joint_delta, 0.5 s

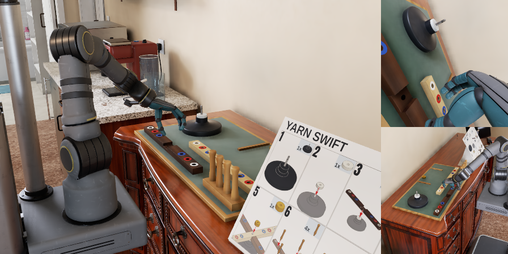R joints -108 11 -55 119 -51 52 76, 377 229 91, 13 -37 -92, 99 7 12, 49, tips 13 8 105, 18 70 106, 3 70 105. Torso joints 592. Base. Camera -109 -1013 565, 38 86 -33, 91 -41 -2

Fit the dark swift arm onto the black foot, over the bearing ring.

R509536503515511463521501t500500500i500500500m500500500 B500500500
